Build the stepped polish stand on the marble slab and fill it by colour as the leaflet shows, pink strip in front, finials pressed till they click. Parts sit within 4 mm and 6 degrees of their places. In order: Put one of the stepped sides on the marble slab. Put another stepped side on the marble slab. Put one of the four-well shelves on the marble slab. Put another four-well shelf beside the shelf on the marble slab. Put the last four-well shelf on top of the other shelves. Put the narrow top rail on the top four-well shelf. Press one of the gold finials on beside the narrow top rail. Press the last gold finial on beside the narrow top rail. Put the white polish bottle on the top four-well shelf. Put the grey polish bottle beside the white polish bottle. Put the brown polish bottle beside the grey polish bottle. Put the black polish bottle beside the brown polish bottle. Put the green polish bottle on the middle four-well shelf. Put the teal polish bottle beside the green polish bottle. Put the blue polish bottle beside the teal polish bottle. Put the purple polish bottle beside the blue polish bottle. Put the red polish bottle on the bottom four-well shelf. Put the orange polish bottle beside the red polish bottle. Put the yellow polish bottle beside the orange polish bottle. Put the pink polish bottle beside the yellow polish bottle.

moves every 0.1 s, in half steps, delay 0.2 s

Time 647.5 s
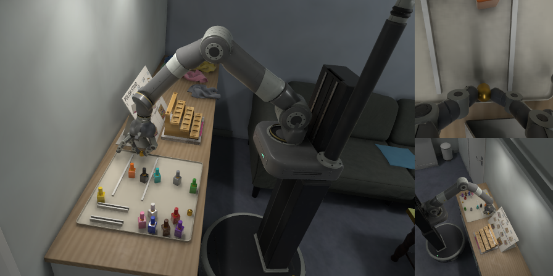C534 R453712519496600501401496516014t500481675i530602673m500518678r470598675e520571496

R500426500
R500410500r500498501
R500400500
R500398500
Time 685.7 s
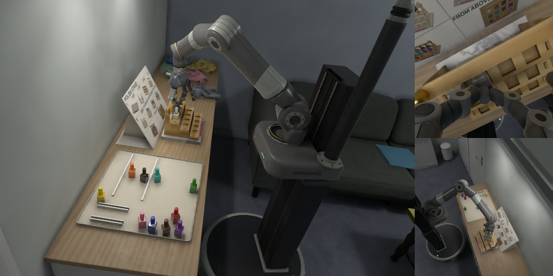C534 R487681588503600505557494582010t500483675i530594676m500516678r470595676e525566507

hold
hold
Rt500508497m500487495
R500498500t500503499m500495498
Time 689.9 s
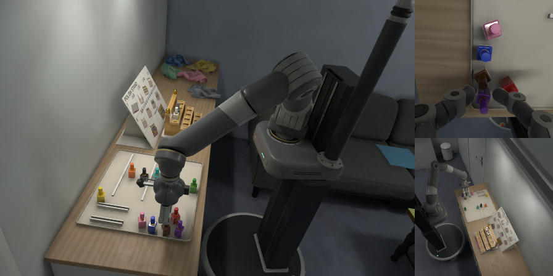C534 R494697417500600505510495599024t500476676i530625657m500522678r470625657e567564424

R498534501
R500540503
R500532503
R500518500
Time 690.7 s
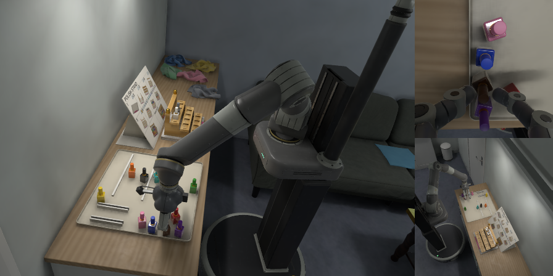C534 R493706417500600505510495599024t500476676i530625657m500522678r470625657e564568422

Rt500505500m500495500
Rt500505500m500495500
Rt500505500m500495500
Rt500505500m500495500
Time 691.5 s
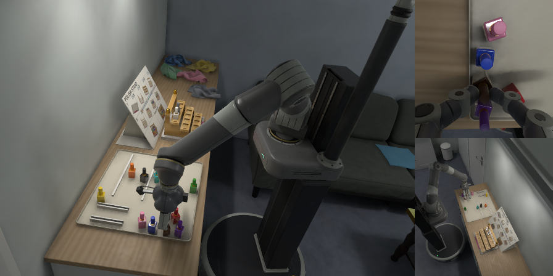C534 R493703417500600505510495599011t500481676i530624657m500516678r470623658e564568422

R500410523499502498500i500492507r500492506
R499408550499506498500i500492506r500492506
R498420577502506499500i500492506r500492506
R497444598502506499500i500492506r500492505
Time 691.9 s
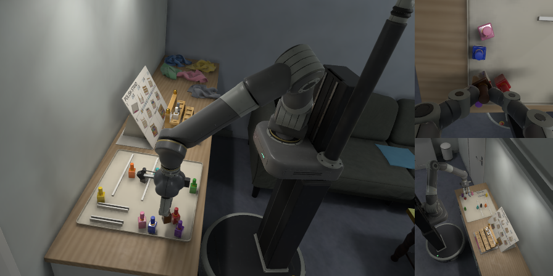C534 R493687423500600504512496599010t500482675i530616664m500515678r470615664e570556430

R497464611502508499500i500492505r500492505
R496478616502508499500i500493504r500492505
R496482619502508499500i500497502r500492505
R498484618502510499500i500496502r500492504
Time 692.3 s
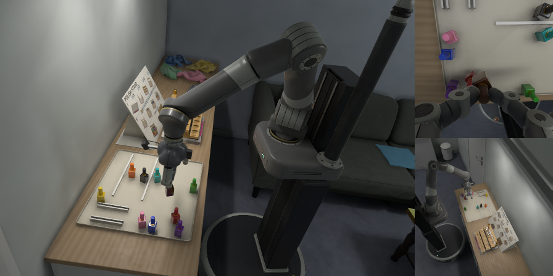C534 R492677449500600504518496598010t500482675i530605672m500515678r470605671e570547442

R496484616502510499500i500496502r500493504
R496484616502510499500i500497501r500494503
R498484618500510500500i500497501
R498484618501510502500i500496502
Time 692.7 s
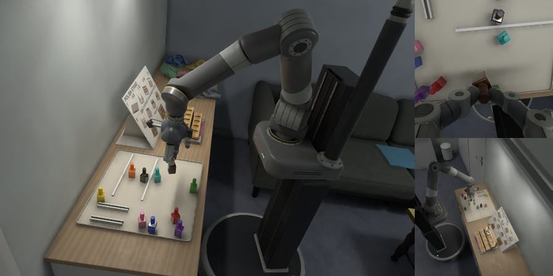C534 R492674472501600504524496597010t500482675i530601674m500515678r470597675e566543452

R498484618503510500500
R496484616502510499500i500495502r500499500e471500531
R493484616502510499500
R496484616502510499500
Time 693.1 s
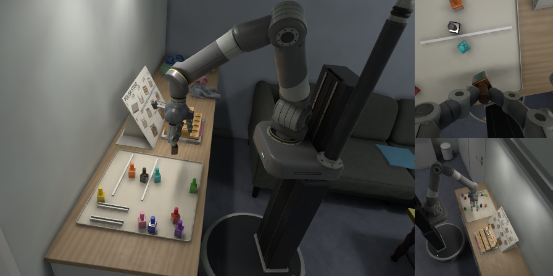C534 R491670498501600504532496595010t500482675i530597675m500515678r470595676e561541462

R498484615501510502500
R498482618501510502500
R498484618500510500500
R496484616502510499500
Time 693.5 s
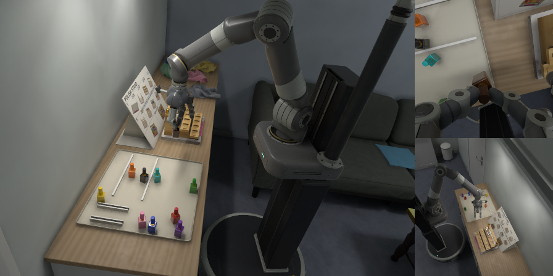C534 R490666528501600504540496592010t500482675i530595676m500515678r470594676e553542471

R496484616503510500500
R496484616501510502500
R496484616500510500500
R496484616501508502500
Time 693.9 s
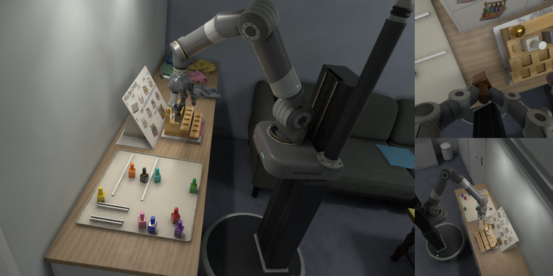C534 R490663554502600504547496588010t500482675i530595676m500515678r470594676e544546482

R496484616501508502500
R498484615501508502500
R498490615501508502500
R498508612501508502500
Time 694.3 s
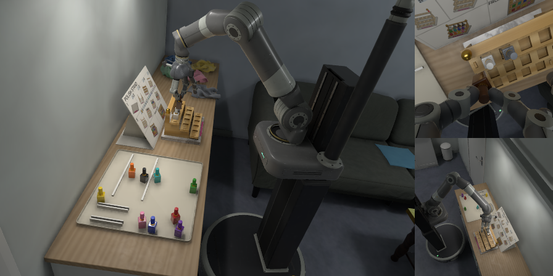C534 R489660576502600504551496586010t500482675i530595676m500515678r470594676e536552497

R497530605501508502500
R497558579501506502500
R499576550503504500500
R498568523
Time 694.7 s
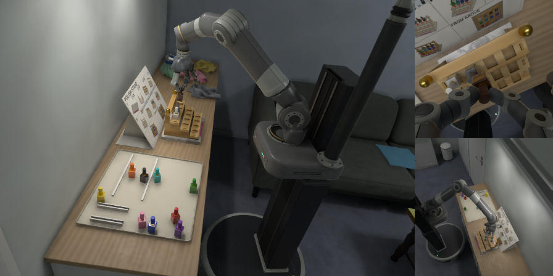C534 R489666599503600503556496583010t500482675i530595676m500515678r470594676e528563513

R499548506
R500524500
hold
hold
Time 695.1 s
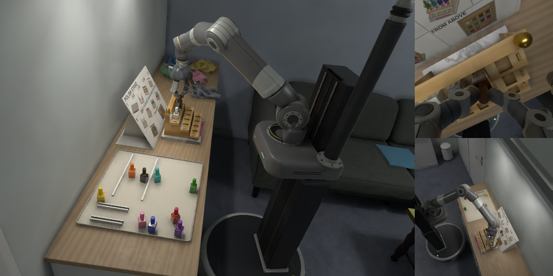C534 R488678602503600504557495582010t500482675i530595676m500515678r470594676e525569517

hold
R499504498
R497510497504500499500
R497514497e488512489
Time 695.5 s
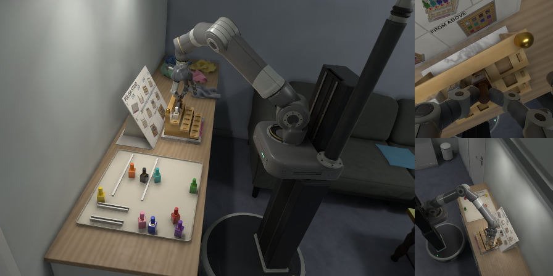C534 R488678602502600504557495582010t500482675i530595676m500515678r470594676e525569517

R500512497
R501512502
R501512502
R500508500
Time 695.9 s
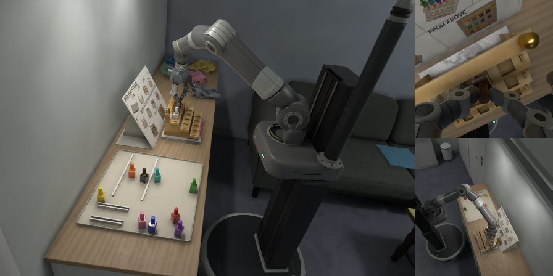C534 R488681602503600506557493582010t500482675i530595676m500515678r470594676e523571515

hold
hold
Rt500508497m500488495
R500498500t500503499m500496498
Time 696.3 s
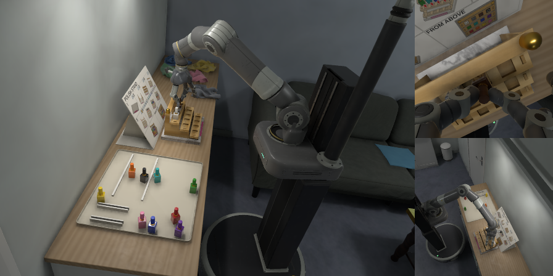C534 R488682602503600506557493582010t500482675i530595676m500515678r470594676e523572515

Rt500499500m500501500
R500494500t500498500m500502500
R500478500t500496500m500503500
R499460496t500495500m500503500
R497440477499502498500i500514492m500504500r500514492
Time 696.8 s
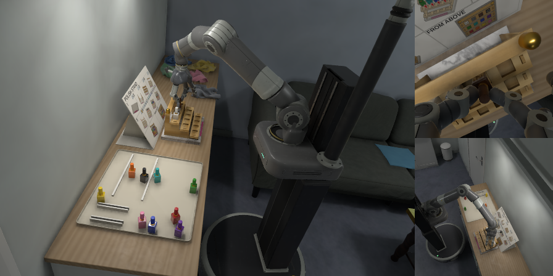C534 R488680602503600506557493582015t500480676i530595676m500518678r470594676e523571515

R489432452499504498500i500520489r500520489
R482458417500504500500i500520488r500520488
R477492392500504500500i500517488m500501500r500514490
R474514382499506498500i500511491m500501500r500512491
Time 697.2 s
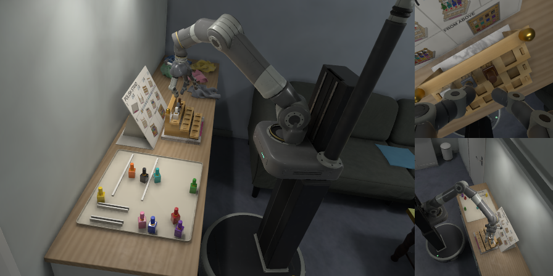C534 R486668591503600506559493581022t500476676i530612667m500522678r470612667e527563506

R474522382499506498500i500508494
R476526381497506500500r500506495
R477524382497508500500i500502498
R475524384499508498500
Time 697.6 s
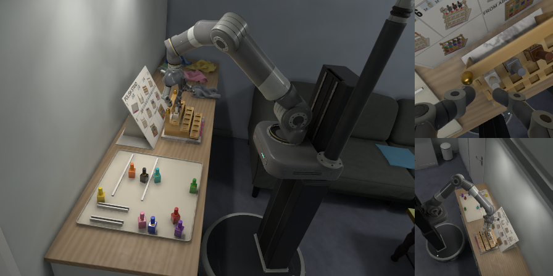C534 R480673562503600505563494577023t500476676i530624657m500522678r470624658e529559489

R475526384499508498500
R475526384497508500500i500505496e508510427
R475524384498506501500i500505496
R475524384498506501500
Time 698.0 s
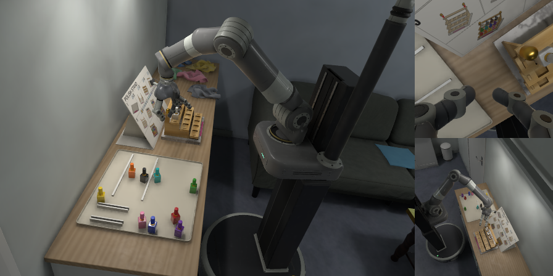C534 R475678539503600505567494574023t500476676i530620661m500522678r470624657e530560472

R475524384500508500500i500502498
R475524384499508498500
R475524384497506500500
R475526384498506501500
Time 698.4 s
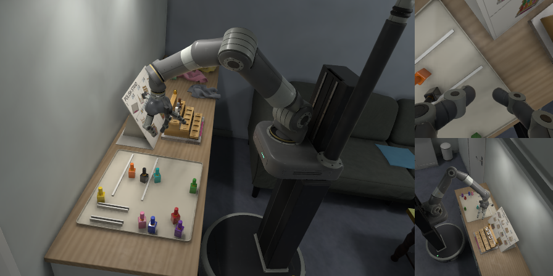C534 R469683513504600504572494570023t500476676i530624657m500522678r470624657e533564457

R477526385498504501500
R478534397498504501500
R482540417498504501500
R491544451
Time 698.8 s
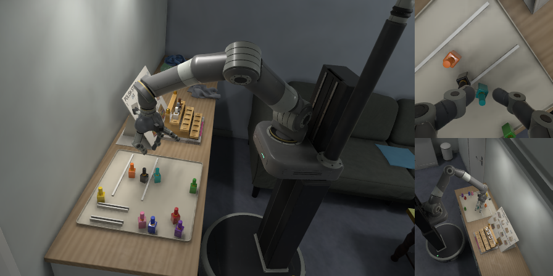C534 R464689488503600504574495567023t500476676i530625657m500522678r470624657e536570445

R495540478
R499522496
R501506502
hold
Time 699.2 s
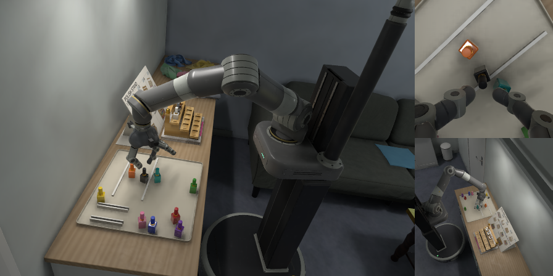C534 R462697481504600503575495566023t500476676i530625657m500522678r470624657e534575441

hold
R498518501500502500500
R497538503
R498542501
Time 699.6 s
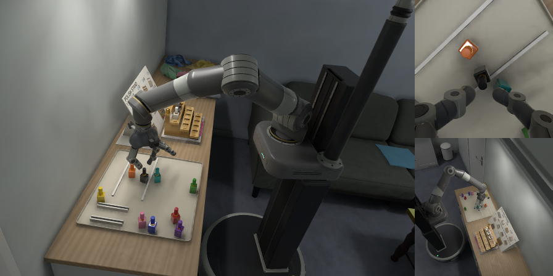C534 R463699481503600503575496566023t500476676i530625657m500522678r470624657e534576442

R501532502
R501516502
hold
hold
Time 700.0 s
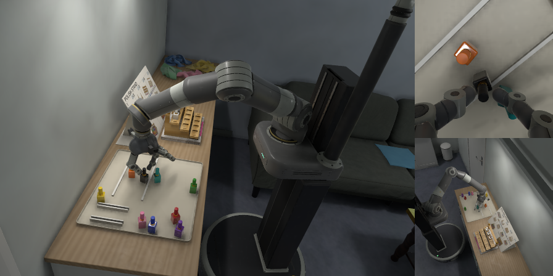C534 R462706482503600503576495565023t500476676i530625657m500522678r470624657e531580442

hold
R500502500t500504500m500495500
hold
Rt500504500m500495500
Rt500504500m500495500
R500500500t500504500m500495500
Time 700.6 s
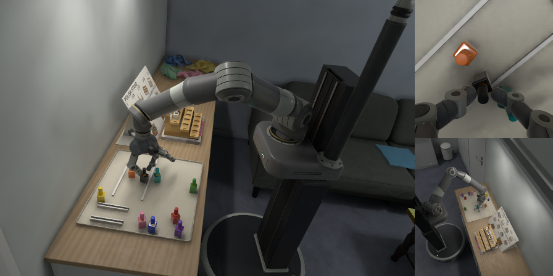C534 R462706482503600503576495565017t500479676i530625657m500519678r470624657e531580442

R500496500t500504500m500495500
R500480500t500502499i500499501m500496498r500499501
R500458500t500506497i500495505m500489495r500496504
R501428504t500510496i500493506m500483492r500493506
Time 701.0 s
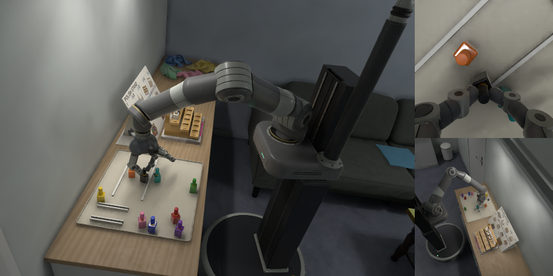C534 R462706482503600503576495565012t500481676i530625657m500516679r470624657e532579442

R502406512500498500500t500511496i500493506r500492506
R506396526499496498500t500511496i500490507m500483493r500492506
R510394544500494497500i500493505r500492506
R513404564502494499500i500495504r500492505
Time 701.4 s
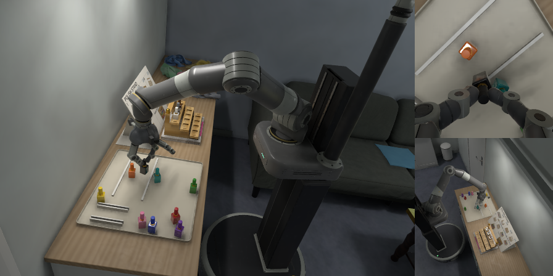C534 R463689483503600503575496566010t500482675i530616665m500515678r470617663e538568445

R516418580502494499500r500492505
R518438596499494498500i500501499r500492505
R520456607499492498500r500492505
R521472612500492497500i500499501r500492505e487484551
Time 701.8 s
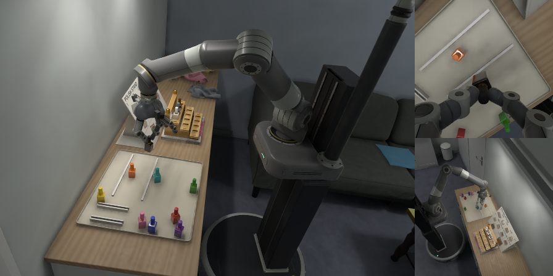C534 R466669498503600503572496570010t500482675i530608670m500515678r470608669e542557454

R522484613502492499500i500496502r500491504e482492551
R522490613500492500500e481494556
R523490615500492500500i500498501r500495502
R525490616500492500500i500497502
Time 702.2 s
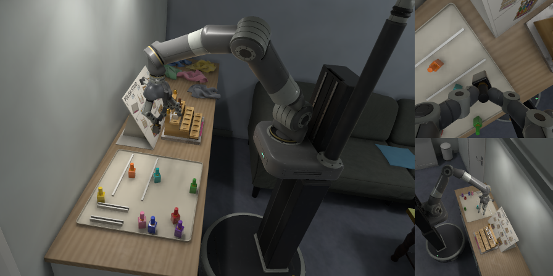C534 R471663526503600503566496575009t500482675i530604672m500515678r470596675e539554467

R522492613500492500500i500496502
R522490613503492500500i500497502
R523490615503492500500
R522490613501492502500i500499500
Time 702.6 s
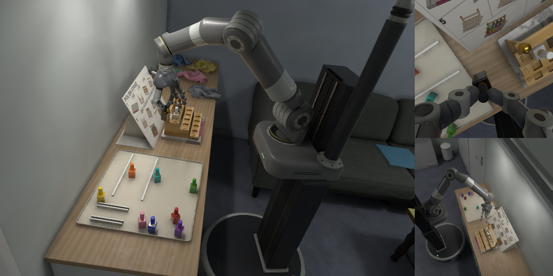C534 R476661549503600503562496578009t500482675i530601674m500515678r470595676e535554481

R523492615500492500500i500500499
R523492615500492500500
R523492615501492502500i500497501
R523492615501494502500i500495502
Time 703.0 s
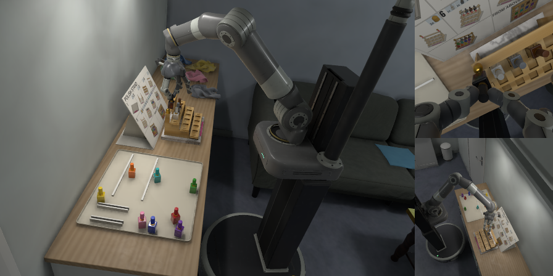C534 R482659578503600503556496583009t500482675i530600674m500515678r470595676e531557498

R523496615501494502500
R522516610501494502500
R521538602501494502500
R515564573501494502500
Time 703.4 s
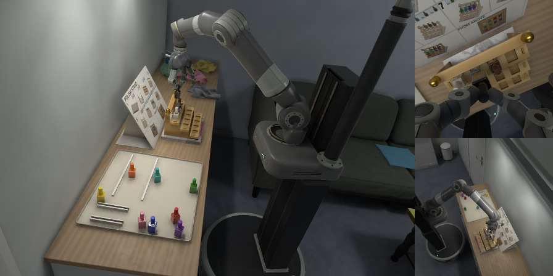C534 R486659600503600504552496585009t500482675i530596675m500515678r470595676e529563516

R508578545501496502500
R502568519
R501548504
R500524500
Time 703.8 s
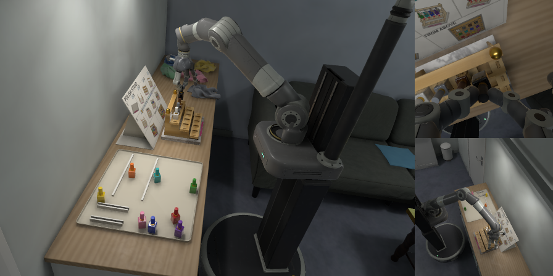C534 R489674615502600503549496587009t500482675i530596676m500515678r470595676e526573528

hold
hold
hold
R499502498503502497500
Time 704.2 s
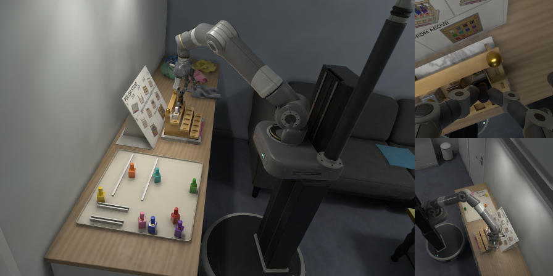C534 R489678615502600504549496587009t500482675i530596676m500515678r470595676e526574528

R499506498505506496500
R499510498
R499510498
R500512500
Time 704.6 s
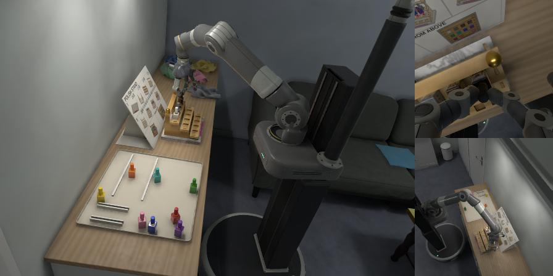C534 R489679615504600506551493586009t500482675i530596676m500515678r470595676e524575527

R499512498
R499508498
hold
hold
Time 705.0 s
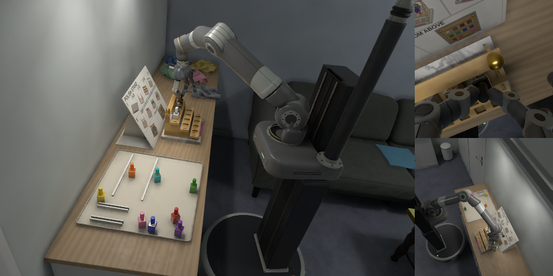C534 R489681615504600506551493586009t500482675i530596676m500515678r470595676e524576527

R500500500t500505498m500492497
R500498500t500501500m500499500
Rt500498500m500501500
R500494500t500497500m500502500
R500478500t500496500m500503500e499494493
R501458494t500495500i500508496m500506500r500509496
R506438472i500516491r500519490
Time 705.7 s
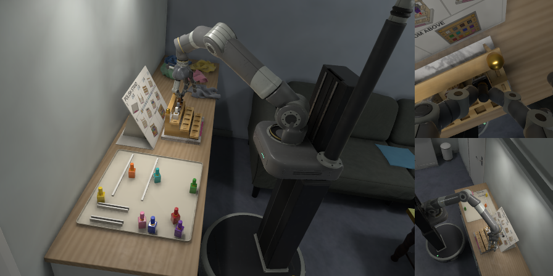C534 R489680615504600506551493586014t500479676i530596676m500517678r470595676e524576526

R511432447t500498500i500517490r500520489
R518460414i500516489r500516489
R523496389i500513491r500511491
R523518379499498498500i500509493r500505496
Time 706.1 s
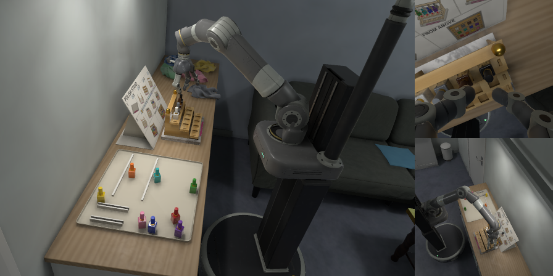C534 R491667603503600506551493586024t500475676i530613666m500522678r470616665e528564515

R523524379i500507495
R524526377i500504497
R524526377r500505496
R523526379497498500500i500501499r500505496
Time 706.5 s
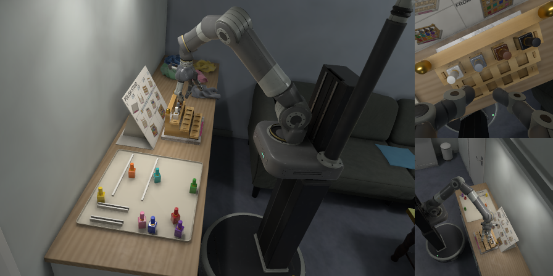C534 R496671580503600506551493586024t500475676i530623658m500523678r470619662e534554497

R524526380
R524526380e534480431
R523526379
R521526377i500502498
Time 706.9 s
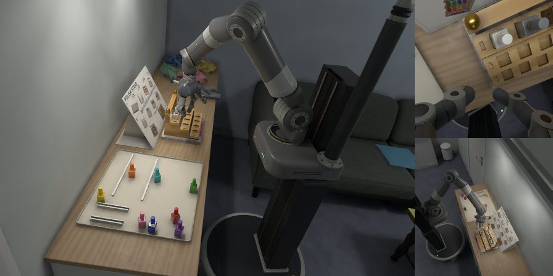C534 R502678550502600505550494586024t500475676i530623658m500523678r470624658e542547481

R524526380499498498500
R524526380
R524526380
R523526379i500503497
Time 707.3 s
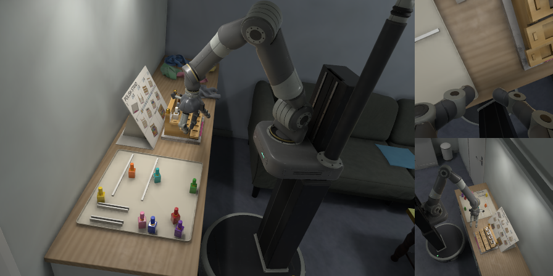C534 R507684523503600505549494587024t500475676i530623659m500523678r470625657e551544468

R523526379498498501500
R524526380
R522524381
R520522388
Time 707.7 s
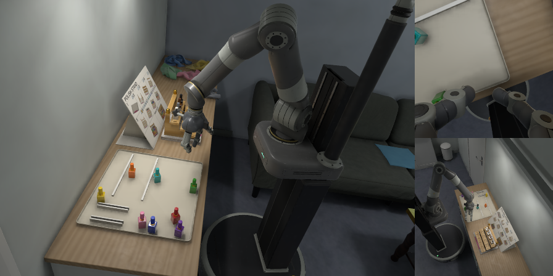C534 R512690496502600505549494587024t500475676i530622659m500523678r470625657e561544456

R520524401497498500500
R516526433
R508528465
R501518486
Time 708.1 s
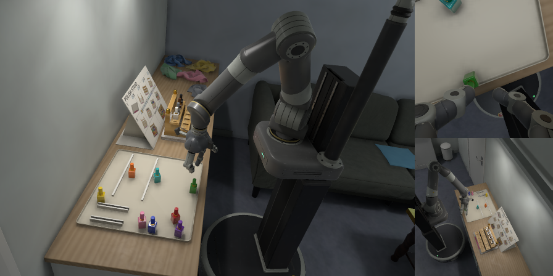C534 R516695475502600505548494588024t500475676i530622659m500523678r470625657e567546446

hold
hold
hold
R498520501
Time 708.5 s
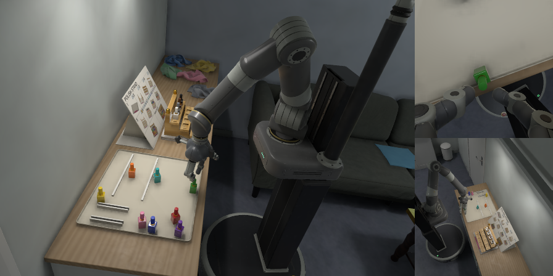C534 R516697473502600504548495588024t500475676i530622659m500523678r470625657e565547445

R498538501
R498540501
R500530503
R501516502
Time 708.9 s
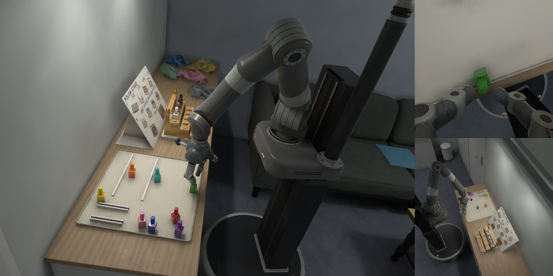C534 R516704473503600504548495588024t500475676i530622659m500523678r470625657e560551444

hold
R500500500
hold
Rt500504500i500502498m500495500
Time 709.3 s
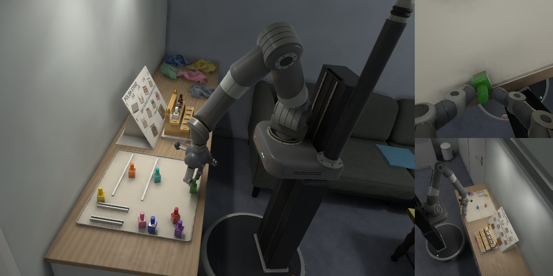C534 R516706473502600504548495588024t500475676i530622659m500523678r470625657e558552444

R500502500t500505500
Rm500494500
Rt500505500i500503497m500494500
Rt500505500m500494500
R500500500t500501500m500499500
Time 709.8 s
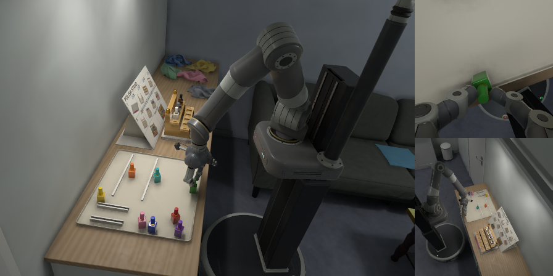C534 R516706473502600504548495588015t500480676i530621660m500517678r470625657e557552444

R500498500t500505498i500502498m500491496r500498502
R500480500t500510496i500499501m500483492r500494505
R499458506t500514494i500495504m500478489r500493506
R495446532i500493506m500479490r500493506
